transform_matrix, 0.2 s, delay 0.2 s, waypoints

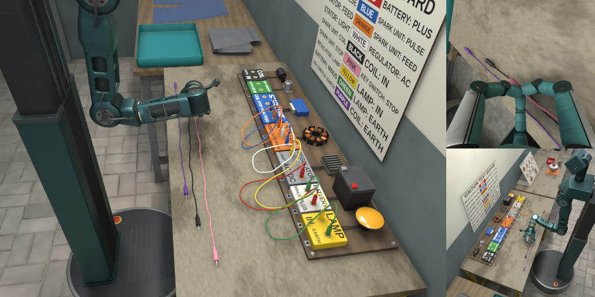R 296 168 39, -1 56 -83, 1 -83 -56, 2, tips 0 -6 133, 9 5 137, -10 6 136. Base. Camera 232 -894 755, 13 75 -65, 99 -14 3
matrix: 1.000 0.008 -0.007 0.296 0.010 -0.828 0.560 0.168 -0.002 -0.560 -0.828 0.039; gripper: 0.002; thumb: 0.000 -0.006 0.133; index: 0.009 0.005 0.137; middle: -0.010 0.006 0.136
base: 0.000 0.000 0.000

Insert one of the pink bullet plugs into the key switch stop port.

matrix: 0.988 0.152 0.021 0.310 0.124 -0.870 0.477 0.174 0.091 -0.469 -0.879 0.081; gripper: 0.000; thumb: 0.000 0.000 0.129; index: -0.006 -0.004 0.124; middle: 0.005 -0.003 0.124
